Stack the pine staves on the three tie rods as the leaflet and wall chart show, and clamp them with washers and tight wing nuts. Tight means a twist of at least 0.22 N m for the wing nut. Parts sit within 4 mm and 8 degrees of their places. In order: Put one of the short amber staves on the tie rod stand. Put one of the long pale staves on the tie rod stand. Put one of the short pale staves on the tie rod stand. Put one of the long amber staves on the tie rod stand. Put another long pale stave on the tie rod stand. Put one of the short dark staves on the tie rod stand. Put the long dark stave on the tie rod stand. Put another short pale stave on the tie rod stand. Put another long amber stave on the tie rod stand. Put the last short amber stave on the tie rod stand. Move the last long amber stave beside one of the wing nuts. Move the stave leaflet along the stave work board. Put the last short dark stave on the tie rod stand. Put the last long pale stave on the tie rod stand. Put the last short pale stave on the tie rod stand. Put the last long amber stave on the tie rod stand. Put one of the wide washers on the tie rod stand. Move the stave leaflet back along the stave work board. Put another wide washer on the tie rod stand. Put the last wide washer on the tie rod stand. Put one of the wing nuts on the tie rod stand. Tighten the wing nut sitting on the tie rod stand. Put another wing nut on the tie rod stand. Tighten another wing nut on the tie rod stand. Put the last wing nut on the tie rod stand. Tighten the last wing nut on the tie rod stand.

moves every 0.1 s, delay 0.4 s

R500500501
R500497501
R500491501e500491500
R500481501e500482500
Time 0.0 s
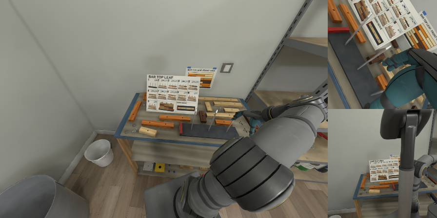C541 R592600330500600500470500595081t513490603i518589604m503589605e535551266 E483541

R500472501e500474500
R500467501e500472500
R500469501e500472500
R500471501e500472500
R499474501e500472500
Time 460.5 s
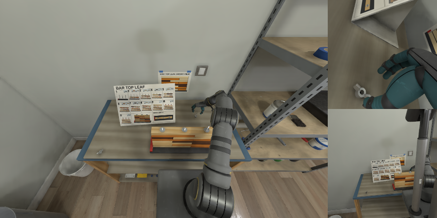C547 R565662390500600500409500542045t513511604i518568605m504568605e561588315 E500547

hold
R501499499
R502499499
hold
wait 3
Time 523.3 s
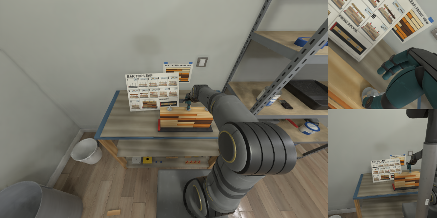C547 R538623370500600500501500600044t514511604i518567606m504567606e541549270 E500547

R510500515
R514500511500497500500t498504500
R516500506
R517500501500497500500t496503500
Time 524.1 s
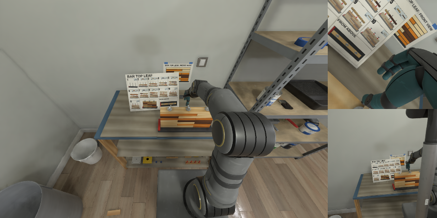C547 R539623378500600500495500600041t516513605i518567606m504567606e541551278 E500547

R503501483500497500500t495496500
R497501483500497500500t496495500
R492500485500497500500t497493500
R487500488500497500500t499493500
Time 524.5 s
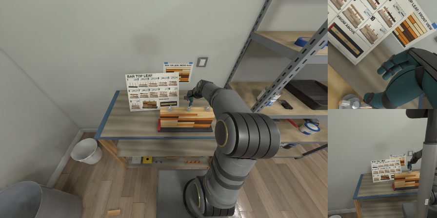C547 R543623376500600500492500600038t514517605i518567606m504567606e542551276 E500547

R484500493500497500500t501493500
R482500498500497500500t503494500
R482500504500497501500t504495500
R485500509t506497500
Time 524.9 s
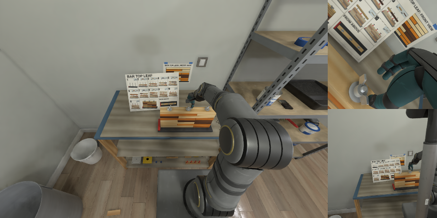C547 R543623371500600500489500599038t509516604i518567606m504567606e542550271 E500547

R488500513500497500500t506499500
R492500516t506502500
R497500517500497500500t505504500
R503500517t504506500
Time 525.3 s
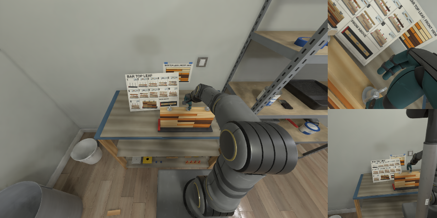C547 R537623369500600501485499599045t508509604i518567606m504567606e542549270 E500547

R508500515500497500500t503507500
R512500512500497500500t501508500
R516500508500497500500t500508500
R517500503500497500500t498507500
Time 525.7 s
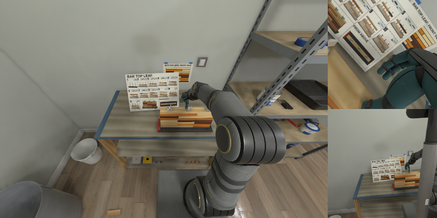C547 R534623375500600500482500598049t514506604i518567606m504567606e541551276 E500547

R518500498t497506500
R516500493500497500500t495504500
R513500488500497500500t494502500
R508500485500497500500t494499500
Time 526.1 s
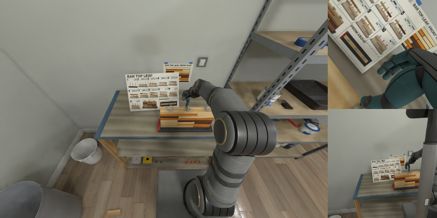C547 R537623378500600500479500598044t517510604i518567606m504567606e542552279 E500547

R504501483500497500500t494496501
R498501483500497500500t495494501
R493501484500497500500t496493501
R489500487500497500500t499492500
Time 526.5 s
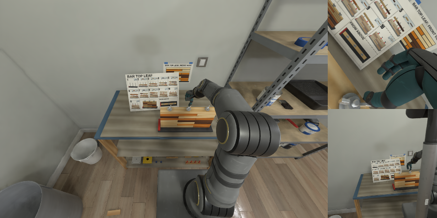C547 R542623376500600500476500597036t516518604i518567606m504567606e543551278 E500547

R485500491500497500500t501492500
R484500497500497500500t503493500
R483500503t504494500
R486500505499498500500t506497500
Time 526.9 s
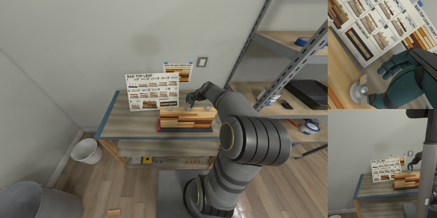C547 R542623371500600501473499596037t509517605i518567606m504567606e543550273 E500547

R491500505t507499500
Rt507502500
Rt506504500
Rt504505500
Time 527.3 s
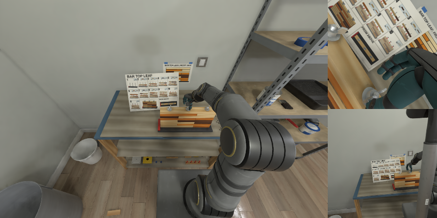C547 R536623370500600501469499595046t508508604i518567606m504567606e542550272 E500547

Rt503506500
Rt502506500
Rt502506500
Rt501506500
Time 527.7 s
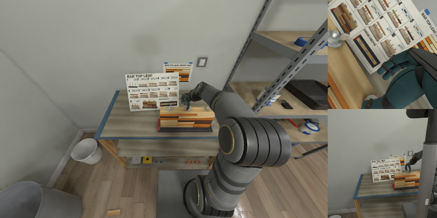C547 R535623370500600500468500595047t513507604i518567606m504567606e542550273 E500547

hold
Rt501505500
R498500502500496500500t500505500
R495500504501488500500
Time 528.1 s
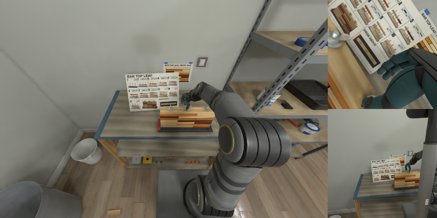C547 R535623370500600500468500595045t514510604i518567606m504567606e542550273 E500547

R492500506500481501500
R493500507500477501500
R494500507500480501500t500504500
hold
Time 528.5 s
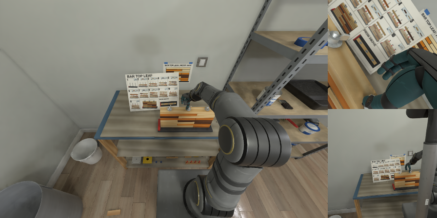C547 R534623370500600500468500595043t514512605i518567606m504567606e542550273 E500547

hold
Rt499503499
Rt498502499
hold
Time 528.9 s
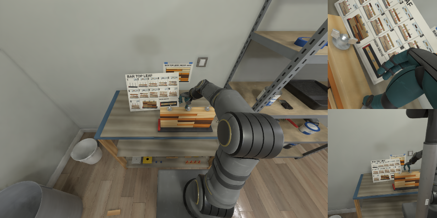C547 R532623372500600500447500585042t514513605i518567606m504567606e544551278 E500547

R500499501500499500500
R500499503500492500500t498501500
R499499505500484500500t497501500
R500500506500478500500
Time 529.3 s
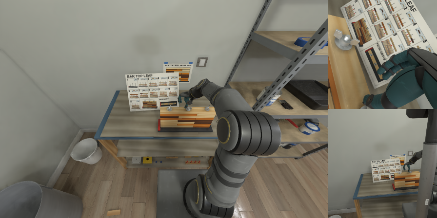C547 R532623373500600500444499583041t514513604i518567606m504567606e544552279 E500547

R501500506500478500500
R502500504500484500500
R502500503500491500500
Rt497501500
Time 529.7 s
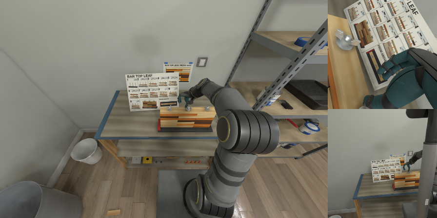C547 R532623373500600500438499578042t514513604i518567606m504567606e545552280 E500547

Rt496500500
hold
Rt496499500
hold
